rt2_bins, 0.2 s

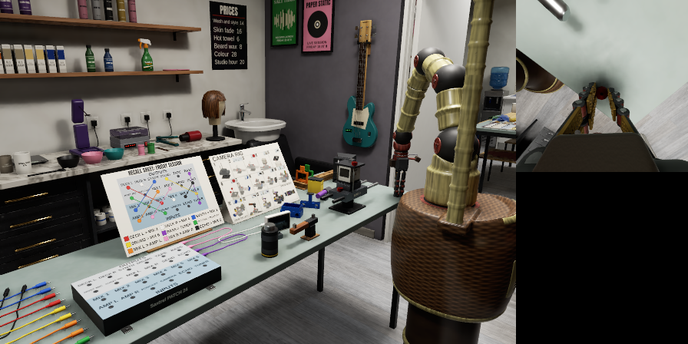R 360 -460 28, 0 0 -100, 61 -80 0, 23. Base. Camera -240 1340 629, 61 -74 -27, -77 -64 -1

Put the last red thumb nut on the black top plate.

0 128 128 134 128 128 128 231 128 128 128
